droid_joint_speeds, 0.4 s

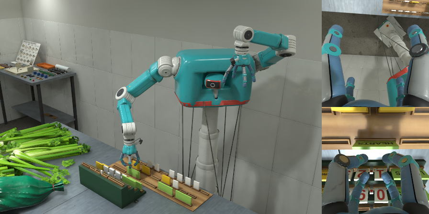R joints -23 48 -1 105 46 -75 9, 213 -507 92, 2 1 -100, 100 -6 2, 38, tips 0 -26 123, 25 0 123, 0 25 123, -26 0 123. L joints 114 27 -69 73 -67 103 -15, 419 -2 621, 0 0 -100, 0 -100 0, 126, tips 0 73 123, 73 0 123, 0 -73 123, -73 0 123. Torso joints 658. Base. Camera 1857 -574 1063, -92 13 -36, 14 99 1

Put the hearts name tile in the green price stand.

[-0.02, -0.13, -0.14, -0.10, -0.16, 0.16, -0.02, 0.76, 0.000, 0.010, 0.000, -0.015, 0.000, 0.000, 0.000, -0.009, 0.000, 0.012, 0.000, 0.000, 0.00, 0.00, 0.00, 0.00, 0.00, 0.00, 0.00, 0.00, 0.000, 0.000, 0.000, 0.000, 0.000, 0.000, 0.000, 0.000, 0.000, 0.000, 0.000, 0.000, 0.000, 0.000, 0.000, 0.000]
